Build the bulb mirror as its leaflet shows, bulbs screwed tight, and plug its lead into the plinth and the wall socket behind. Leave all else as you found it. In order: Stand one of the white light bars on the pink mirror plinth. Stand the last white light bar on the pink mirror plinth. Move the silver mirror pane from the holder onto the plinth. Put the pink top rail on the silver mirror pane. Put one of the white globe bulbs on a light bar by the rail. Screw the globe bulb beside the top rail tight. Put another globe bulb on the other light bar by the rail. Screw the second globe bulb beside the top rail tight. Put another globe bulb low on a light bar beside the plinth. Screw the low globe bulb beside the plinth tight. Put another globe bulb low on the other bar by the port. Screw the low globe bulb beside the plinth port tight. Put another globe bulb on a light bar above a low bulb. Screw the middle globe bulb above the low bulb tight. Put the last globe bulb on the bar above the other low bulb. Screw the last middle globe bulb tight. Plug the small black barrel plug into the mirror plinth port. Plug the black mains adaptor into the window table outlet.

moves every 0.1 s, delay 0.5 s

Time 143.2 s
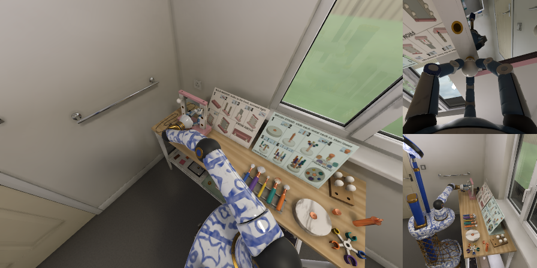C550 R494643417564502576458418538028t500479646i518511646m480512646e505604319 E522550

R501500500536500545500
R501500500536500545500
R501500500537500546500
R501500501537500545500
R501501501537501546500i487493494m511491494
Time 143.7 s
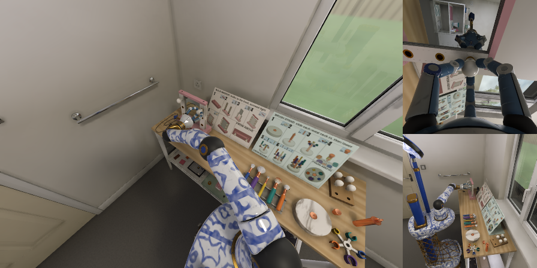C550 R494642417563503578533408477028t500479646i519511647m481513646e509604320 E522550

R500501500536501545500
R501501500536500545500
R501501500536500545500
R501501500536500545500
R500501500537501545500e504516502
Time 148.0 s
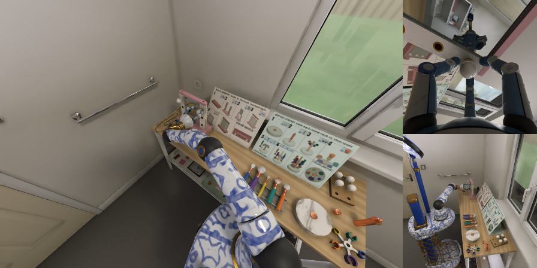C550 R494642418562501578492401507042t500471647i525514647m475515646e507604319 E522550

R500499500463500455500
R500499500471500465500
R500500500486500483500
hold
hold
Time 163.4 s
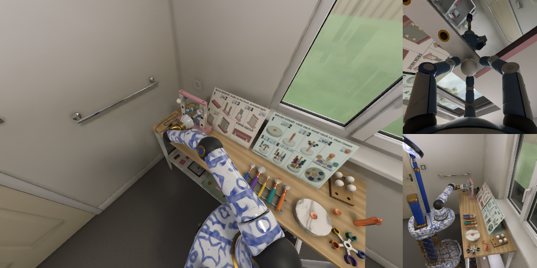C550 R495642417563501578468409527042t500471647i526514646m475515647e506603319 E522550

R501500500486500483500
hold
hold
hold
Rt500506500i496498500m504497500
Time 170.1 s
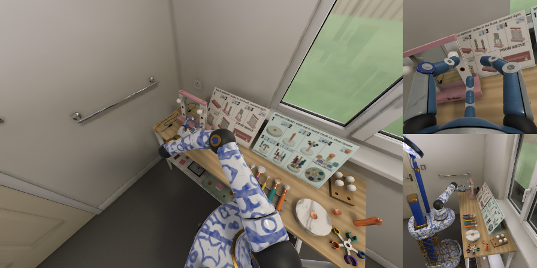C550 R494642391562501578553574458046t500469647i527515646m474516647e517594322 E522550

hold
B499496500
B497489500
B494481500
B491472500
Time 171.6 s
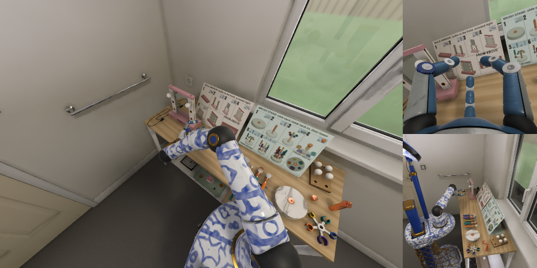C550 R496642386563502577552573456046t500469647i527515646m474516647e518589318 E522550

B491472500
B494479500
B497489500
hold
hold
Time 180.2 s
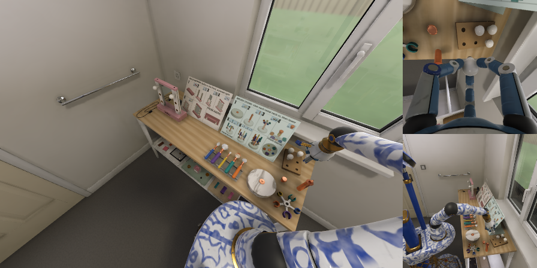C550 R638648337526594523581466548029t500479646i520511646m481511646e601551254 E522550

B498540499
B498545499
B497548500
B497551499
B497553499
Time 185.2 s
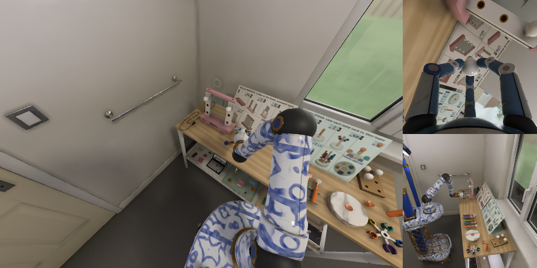C550 R563662393533532589513405529029t500479646i520512646m480511646e556566313 E522550

R479517518503507492500
R485514512502505495500
R493508505501502498500
hold
hold
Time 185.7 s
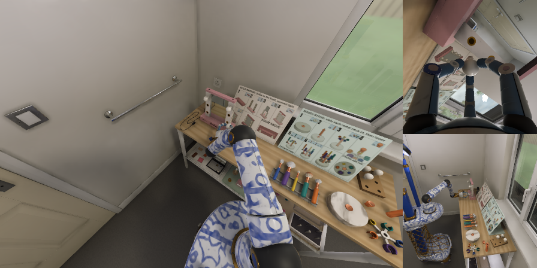C550 R545673413553508585488402517029t500479646i520512646m480511646e534598327 E522550

hold
hold
R502501501
R504501502500500499500
R505501503
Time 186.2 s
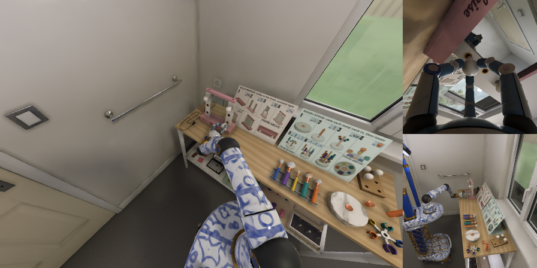C550 R539678419560500580480403515029t500479646i520512646m480511646e526613327 E522550

R505500503
R505500503
R504500503
R504500504
R504499504
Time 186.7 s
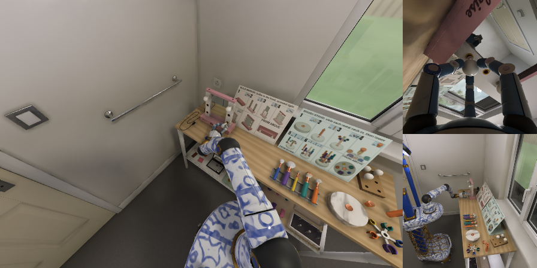C550 R540679419560500580480403515029t500479646i520512646m480511646e526614327 E522550

R503499504i487493494m514494493
R503500504
R503500504
R500500500
hold
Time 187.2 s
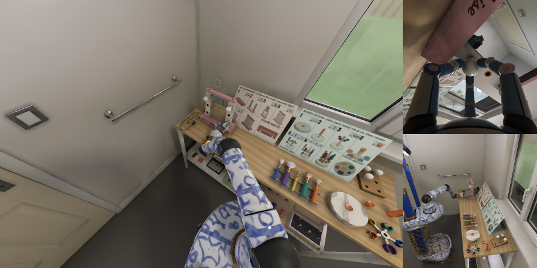C550 R542679421560500580480403515029t500479646i520512646m480511646e527615327 E522550

hold
hold
R501500500
hold
hold
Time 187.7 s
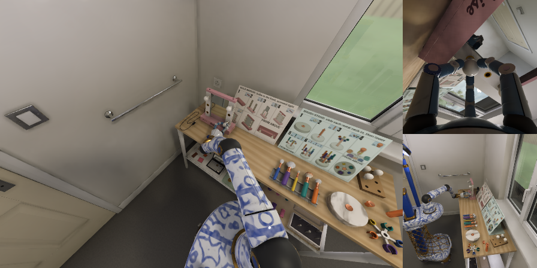C550 R543679422560500580480403515029t500479646i520512646m480512646e528615327 E522550

R501500500502500503500
R501500500515500518500
R500499501528500536500
R500499501534500543500
R500499501535500544500
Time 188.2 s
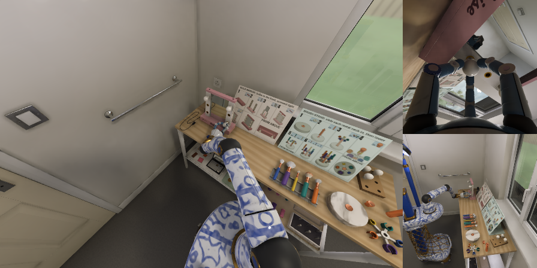C550 R543679422560500580480403515029t500479646i520512646m480512646e528615327 E522550

R500499501535499545500
R500499500535499545500
R500499500535500544500i485494494m512492495
R500499501535500544500
R501498500535500544500
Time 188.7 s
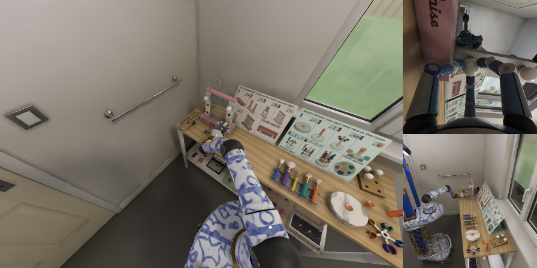C550 R543679423561498579532409473029t500479646i521511646m481512646e531618328 E522550

R501498500535499545500
R501499500535499545500
R501499500535500545500
R501499500535500544500
R502499500535500544500e517512498
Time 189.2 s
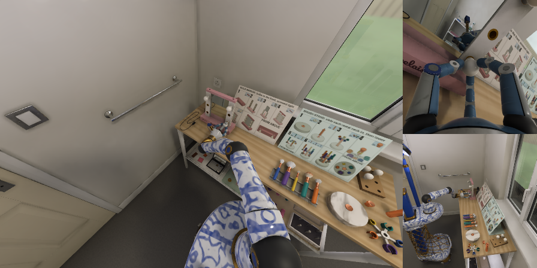C550 R542678423563498578578495437029t500479646i520512646m480512646e537622328 E522550

R502499500535500544500
R502499500536499545500
R502500499535499544500
R502500499533500541500
R501500500521500526500
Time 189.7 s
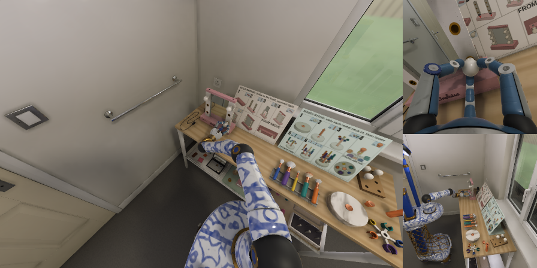C550 R543678423564500577539586467029t500479646i520512646m480512646e544626328 E522550

hold
R501500500501500501500
hold
Rt500507497i490495496m511494496
Rt500502499i496498499m504498499
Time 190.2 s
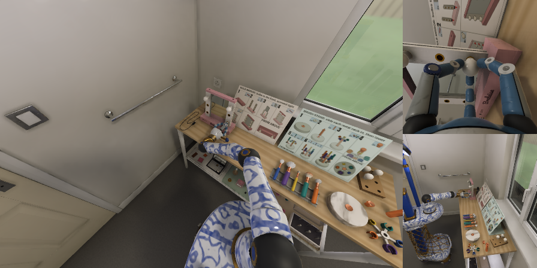C550 R543678422563502578463589528029t500479646i520512646m480512646e552633326 E522550

Rt500499500i501500500m499500500
Rt500499500i501501500m499501500
Rt500498500i501501500m499501500
Rt500497500i502501500m499501500
Rt500494500i504502500m497502500
Rm496502499
Rt500496500i502501500m497501500
Ri501500500m499500500
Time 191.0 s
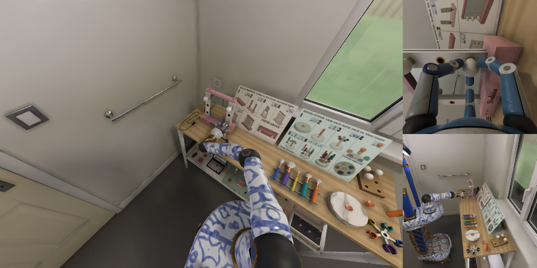C550 R543678423563502578460587530033t500478646i521513646m478513647e553634326 E522550

R500499500498500497500
R500499500485498481500
R500499499471496464500
R501498499466496458500
R501498500465497457500
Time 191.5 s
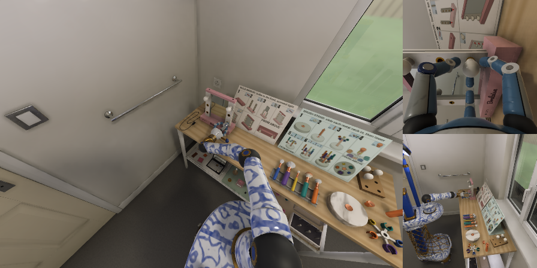C550 R543678423563502578460587530042t500471646i525515646m474515646e553634326 E522550

R500498501465497456500
R500498501465497456500
R499499500464497456500
R499499500465497456500
R499499501465497456500
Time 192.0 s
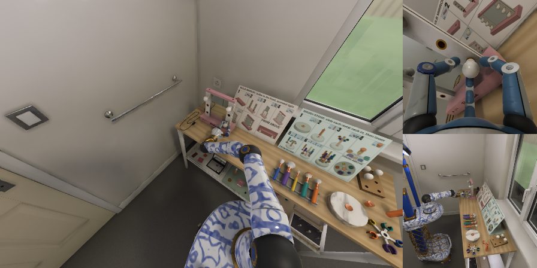C550 R543678422560503580512598487043t500471646i525515646m474515646e552627327 E522550

R499499501465498456500
R499500500465497455500
R500500500465497455500
R500500500466497456500
R499500500466497455500
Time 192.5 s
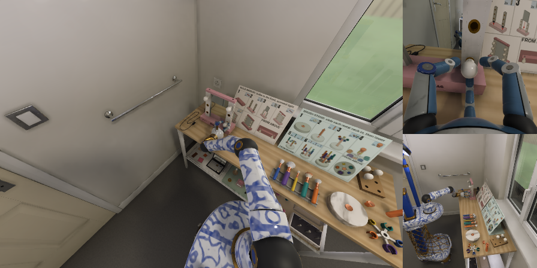C550 R543677423559507581575531442043t500471646i525515646m474515646e545617329 E522550

R500500499466497455500
R500500499466496455500
R500500500465496455500
R500500500468497459500
R500499500480498475500
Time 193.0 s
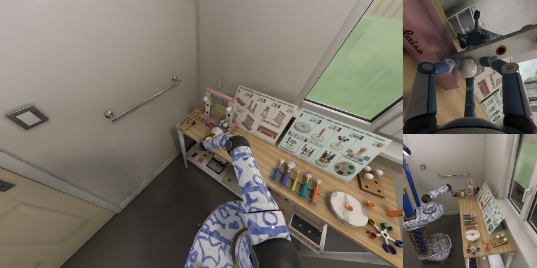C550 R543678423561508579560430461043t500471646i525515646m474515646e536613328 E522550

hold
hold
hold
R500500500500500500500t500502500i498499500m502499500
Rt500504500i496497500m504498500
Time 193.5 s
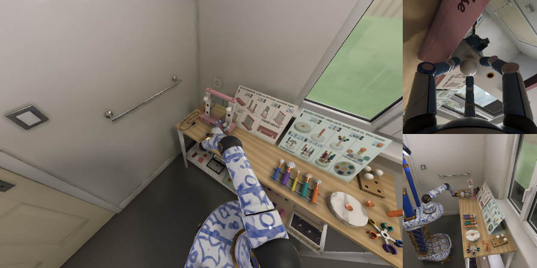C550 R543678423561507579487403519043t500471646i525515646m474515646e528611327 E522550

Rm504498500
Rt500499500i496498500m504498500
Ri496498500m504498500
Ri496498500m504498500
Ri496498500m504498500
Ri500500499m504498500
Ri501500500m504498500
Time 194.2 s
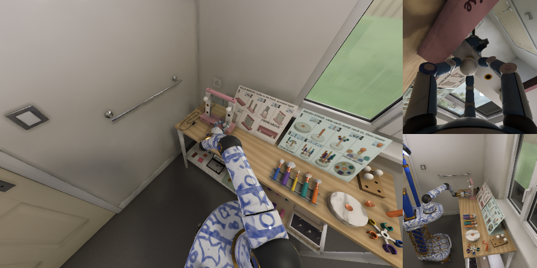C550 R543678423561508579484404521037t500473646i522513646m477513646e527611327 E522550

Rt500501500i497498499m502499499
Rt500505499i492495498m506496497
Ri492496497
R500501499502501503500i492496497m506496497
R500502498515502519500t500505498i491495496m508496496e509504502
R499503498528503536500t500506498i490494495m509495495
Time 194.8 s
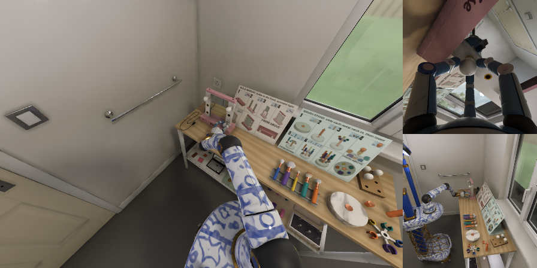C550 R543678423561507579484404521031t500471646i519511646m482510647e527611327 E522550

R500502499533504544500t500507497i488493494m510493494
R500501499535504545500t500507497i487492493m511492493
R499501500535504545500t500508497i486491493m513491493
R498501500535504545500i486492493
R498501500535504545500
R498500500535504545500
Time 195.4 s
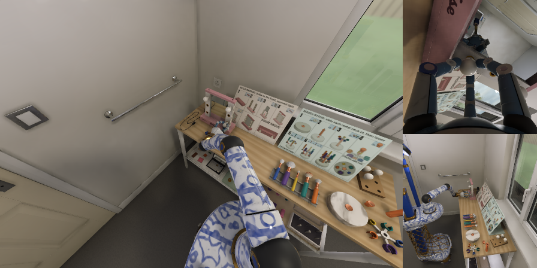C550 R543678423562507578512401500029t500474646i518511647m484511646e530612328 E522550

R498499500536504546500
R498499499536504546500
R498498499536504545500
R498498499535505544500m515491492
R498497499536505545500
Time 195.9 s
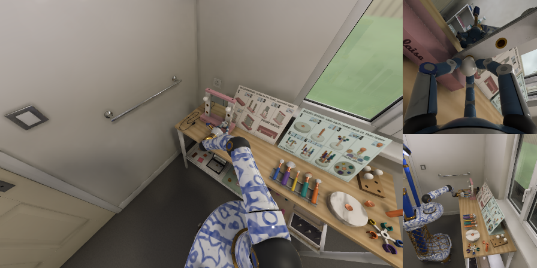C550 R543678423562508578574462445028t500474646i517511646m483510647e537615329 E522550

R498497499536504546500e516515499
R498498499536504545500
R498498499535504545500
R498498499536504545500
R499498498533504542500
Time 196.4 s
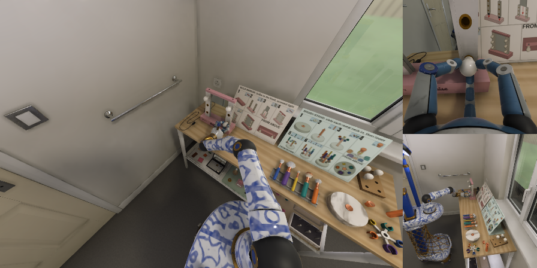C550 R543679423562508578557564448028t500475645i517511646m482511647e545620328 E522550

R499498498521503526500
hold
hold
hold
R500499499t500506498i485492492
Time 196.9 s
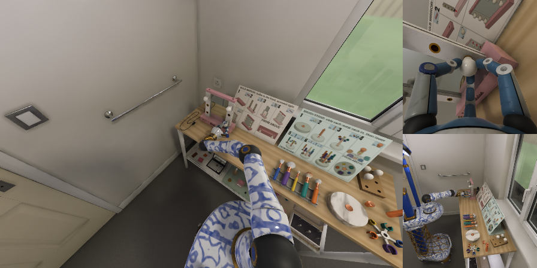C550 R543679423562508578478597508028t500475645i517511647m483511647e552628327 E522550

hold
hold
hold
R500499500
hold
R500499499
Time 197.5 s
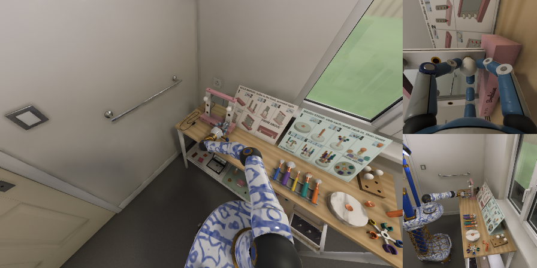C550 R543679423562507578457587526028t500475645i517511647m483511647e554631326 E522550

hold
R500499500
Ri484493492m514492492
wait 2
Rt500505499i487494494m511493494
Rt500502500i495498498m505497498
Rt500499500i501500500m499500500
Rt500499500i501501500m499500500
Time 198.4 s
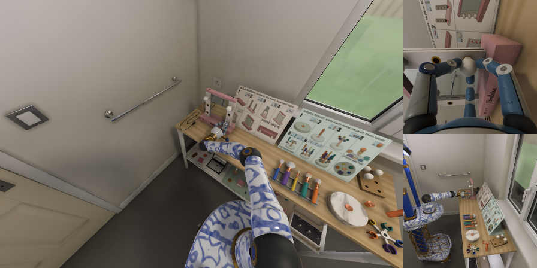C550 R543679424562507578457587526028t500475645i517511647m483511647e553631327 E522550

Rt500498500i501501500m499500500
Rt500497500i501500500m498501500
Rt500497500i502501500m497501500
Rt500499500i502500499
Rt500502500
Rt500503499
R500500499498500498500t500502500
R500499498487498483500t500500501i504502500m496502499
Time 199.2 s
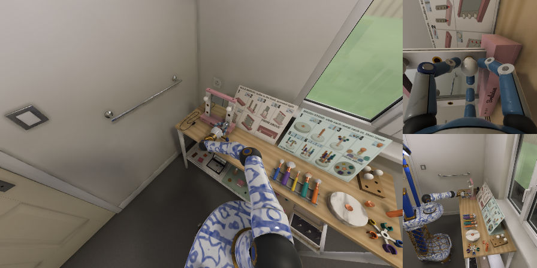C550 R543679424562507578457587526034t500472646i520513647m481513647e553631327 E522550

R500498497473495466500t500498501m496502500
R500498497466494458500
R501498498465495455500
R500498500466495456500m499500500
R500498500466495456500
R500498499466495456500
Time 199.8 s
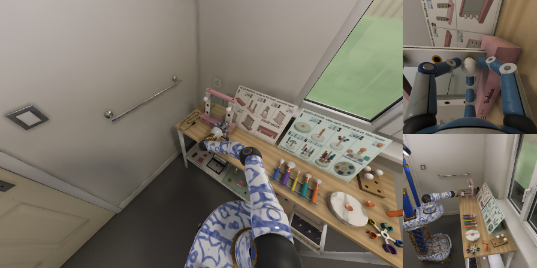C550 R543678423562507578467593518037t500473646i523514646m478513647e553630327 E522550

R499499500465496455500
R499499500465496455500
R499500500465496456500
R499499500465495456500
R499500499466495457500
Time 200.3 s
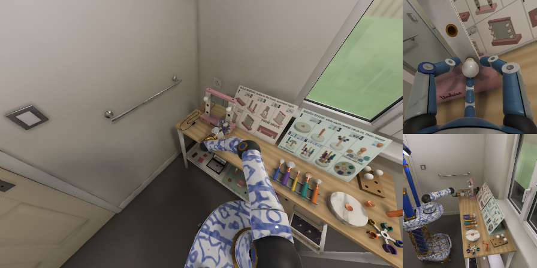C550 R543678423560508580547577457043t500471646i526515647m475515647e548620329 E522550

R499500499466495456500
R500500499466495455500
R500500500466495455500
R499500499466495456500
R499500499466495456500
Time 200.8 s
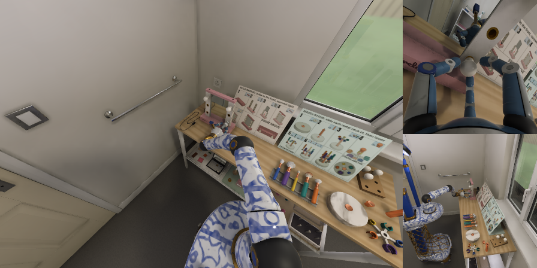C550 R543678423560510579579480442043t500471646i526515647m475515647e539613329 E522550

R500500499467496457500e489499498
R501499500478497472500
R500499500492499491500
hold
hold
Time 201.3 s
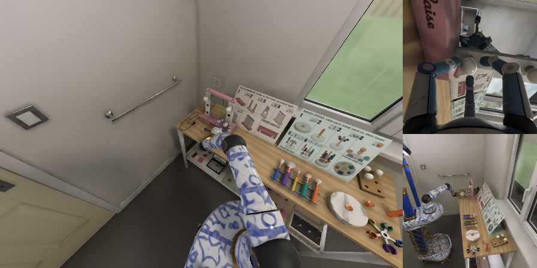C550 R543678422561510579528404490043t500471646i526515647m475515647e530610328 E522550

Rt500501501i498499500m502499500
Rt500504501i496497500m505497500
hold
Rt500506500i496497500m505497500
Rt500501499i496498500m505497500
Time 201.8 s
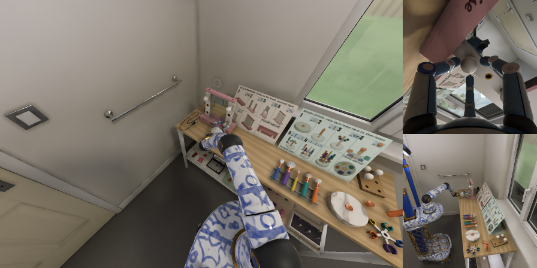C550 R543677422561510579486404523043t500471646i526515647m475515647e527608327 E522550

Ri496498500m505497500
Ri499500500m505497500
Rt500505499i497498499m503499499
Rt500509497i492495496m508496496
Rt500510497i490494495m509495495
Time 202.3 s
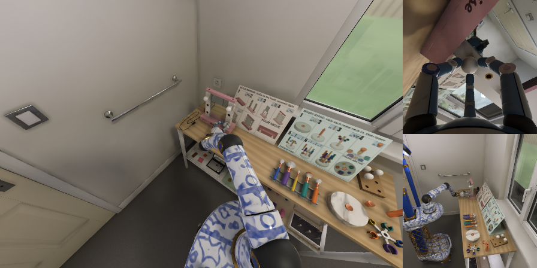C550 R543678422561510579487404523032t500475647i521512647m480512647e528608327 E522550

R500500501502500502500i490494495
R501501502514502517500
R502502503527505534500i490494495m509495495
R502501503533506543500t500509497i489493495m511494494
R502500503535505545500t500510496i488492494m513492493
R501500503535505545500i488491494
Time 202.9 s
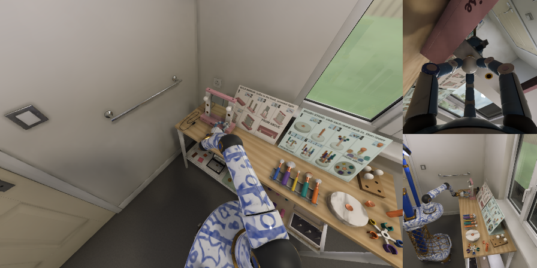C550 R543677422561510579487404523028t500476646i520511646m483510647e528608327 E522550

R501500503536506546500
R501499503535506545500
R501499503536506545500m514492493
R501498503536505545500e517510501
R502498503535505545500
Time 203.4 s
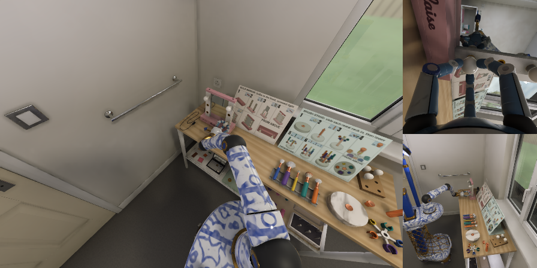C550 R543678423561510578544413477027t500477646i519512646m483510646e532611328 E522550

R502498502535506544500
R502498502535506544500
R502498502536506545500t500505499i491492496m510493495
R502498502536506545500t500502500i495494498m506495497
R502498502536506545500
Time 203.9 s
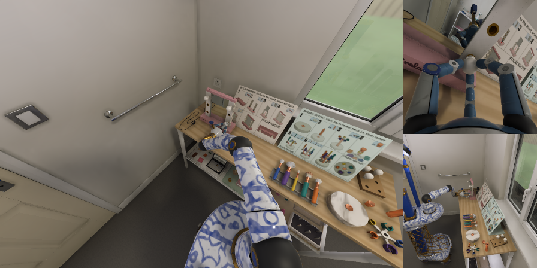C550 R543678423562510578579493439026t500478646i518512646m483510646e540615329 E522550

R502498502535506545500
R503499502535506545500i492494496
R503499502534505543500
R503499502522503527500
R503499502508501510500
